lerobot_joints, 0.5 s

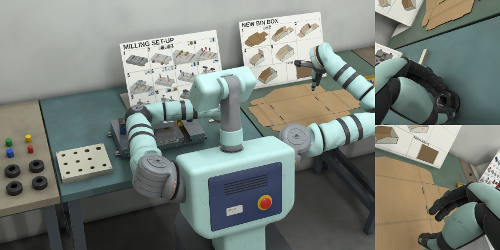R joints 131 126 -85 122 -141 118 -156, 417 -496 204, 0 0 -100, 69 -72 0, 28, tips 13 19 105, 20 59 105, 6 60 105. L joints 105 20 -73 99 80 -88 92, 471 -165 16, 0 0 -100, -77 64 0, 23, tips 13 -20 104, 21 -54 105, 5 -56 105. Torso joints 112. Base. Camera -824 523 1135, 74 -30 -60, -35 -94 4
{"right_j1.pos": 130.6, "right_j2.pos": 126.1, "right_j3.pos": -85.2, "right_j4.pos": 121.5, "right_j5.pos": -140.7, "right_j6.pos": 118.0, "right_j7.pos": -155.9, "right_grip.pos": 35, "right_thumb_x.pos": 12.8, "right_thumb_y.pos": 18.8, "right_thumb_z.pos": 104.6, "right_index_x.pos": 20.2, "right_index_y.pos": 59.3, "right_index_z.pos": 105.4, "right_middle_x.pos": 5.9, "right_middle_y.pos": 59.8, "right_middle_z.pos": 105.5, "left_j1.pos": 105.3, "left_j2.pos": 19.8, "left_j3.pos": -72.7, "left_j4.pos": 99.0, "left_j5.pos": 80.2, "left_j6.pos": -88.4, "left_j7.pos": 91.7, "left_grip.pos": 28, "left_thumb_x.pos": 12.6, "left_thumb_y.pos": -19.8, "left_thumb_z.pos": 104.4, "left_index_x.pos": 20.7, "left_index_y.pos": -53.7, "left_index_z.pos": 105.3, "left_middle_x.pos": 5.5, "left_middle_y.pos": -56.2, "left_middle_z.pos": 105.4, "t1.pos": 112.1, "forward.pos": 0.0, "left.pos": 0.0, "turn_left.pos": 0.0}

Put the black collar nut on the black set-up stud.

{"right_j1.pos": 130.6, "right_j2.pos": 126.1, "right_j3.pos": -85.1, "right_j4.pos": 121.6, "right_j5.pos": -140.8, "right_j6.pos": 118.1, "right_j7.pos": -155.9, "right_grip.pos": 35, "right_thumb_x.pos": 12.9, "right_thumb_y.pos": 18.8, "right_thumb_z.pos": 104.6, "right_index_x.pos": 20.1, "right_index_y.pos": 59.4, "right_index_z.pos": 105.4, "right_middle_x.pos": 5.8, "right_middle_y.pos": 59.9, "right_middle_z.pos": 105.4, "left_j1.pos": 113.6, "left_j2.pos": 27.8, "left_j3.pos": -71.1, "left_j4.pos": 107.1, "left_j5.pos": 92.0, "left_j6.pos": -98.2, "left_j7.pos": 106.8, "left_grip.pos": 9, "left_thumb_x.pos": 14.6, "left_thumb_y.pos": -37.6, "left_thumb_z.pos": 99.5, "left_index_x.pos": 19.2, "left_index_y.pos": -45.2, "left_index_z.pos": 102.6, "left_middle_x.pos": 5.1, "left_middle_y.pos": -47.2, "left_middle_z.pos": 101.5, "t1.pos": 112.1, "forward.pos": 0.0, "left.pos": -0.1, "turn_left.pos": 0.0}
